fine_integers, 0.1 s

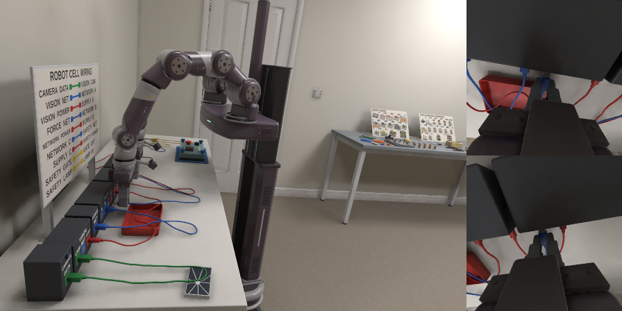R 445 77 849, 1 1 -100, -20 -98 -1, 15. L 486 304 845, 0 0 -100, -20 -98 0, 15. Base. Camera 497 1250 1322, -36 -89 -29, -93 34 12
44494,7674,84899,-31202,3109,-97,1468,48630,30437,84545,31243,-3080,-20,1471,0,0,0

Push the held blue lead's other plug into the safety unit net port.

44864,7546,84425,-31255,3115,38,29,49267,30345,84375,31242,-3083,-21,0,1,3,0
